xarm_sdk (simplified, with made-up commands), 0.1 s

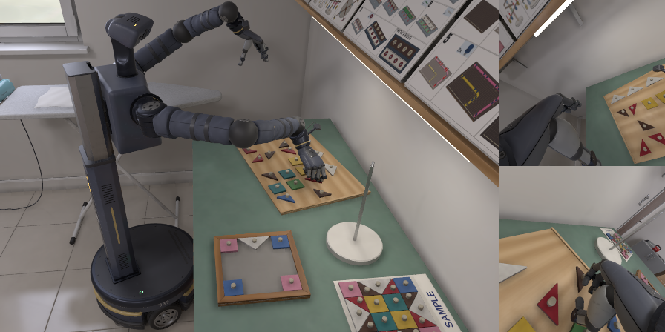R 586 -494 864, 0 -5 -100, 13 -99 5, 12, tips 18 27 107, 18 66 108, 7 43 74, -10 40 66, -22 39 59. L 539 -91 1218, 0 0 -100, -100 0 0, 96, tips 15 12 123, 21 -106 124, 4 -106 125, -13 -107 122, -28 -104 102. Base. Camera -251 -1422 1740, 42 72 -56, 87 -49 2
right.set_servo_cartesian([586.2, -493.7, 864.0, 177.4, 0.2, 7.3])
right.set_gripper_position(109)
right.move_thumb(17.8, 27.4, 106.7)
right.move_index(17.7, 66.4, 108.1)
right.move_middle(6.7, 43.1, 73.9)
right.move_ring(-10.0, 40.0, 66.1)
right.move_little(-21.6, 39.4, 59.3)
left.set_servo_cartesian([538.6, -90.5, 1217.8, -180.0, 0.0, -89.9])
left.set_gripper_position(850)
left.move_thumb(15.1, 12.0, 123.1)
left.move_index(21.1, -105.7, 124.2)
left.move_middle(4.0, -106.2, 125.3)
left.move_ring(-12.5, -106.9, 121.6)
left.move_little(-28.1, -104.4, 102.2)
base.move(0.0, 0.0, 0.0)

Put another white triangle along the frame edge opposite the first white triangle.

right.set_servo_cartesian([636.9, -472.2, 864.1, 177.5, 0.0, 12.3])
right.move_thumb(17.8, 27.5, 106.6)
right.move_middle(6.7, 43.1, 74.0)
right.move_little(-21.6, 39.5, 59.3)
left.set_servo_cartesian([538.4, -90.7, 1217.8, -180.0, 0.0, -89.9])
